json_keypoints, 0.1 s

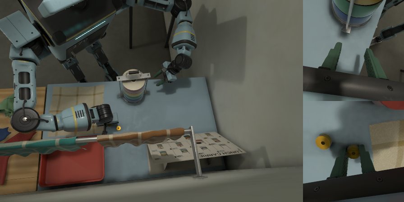R 473 -190 14, 0 1 -100, -53 -85 -1, 23. L 475 179 93, -29 -49 -82, -89 46 4, 47. Base. Camera 762 -284 1106, -20 32 -93, 69 72 10
{"right": {"points": [472.7, -191.2, 133.7, 484.7, -171.5, 14.0, 461.6, -208.2, 13.5]}, "left": {"points": [509.9, 238.0, 191.1, 445.4, 194.2, 93.9, 504.7, 163.3, 91.5]}, "base": [0.0, 0.0, 0.000]}

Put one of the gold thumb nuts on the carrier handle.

{"right": {"points": [472.5, -191.3, 133.7, 481.6, -176.2, 13.9, 464.5, -203.3, 13.5]}, "left": {"points": [514.5, 222.1, 166.9, 447.4, 176.6, 72.3, 505.4, 143.1, 71.0]}, "base": [0.0, 0.1, 0.000]}
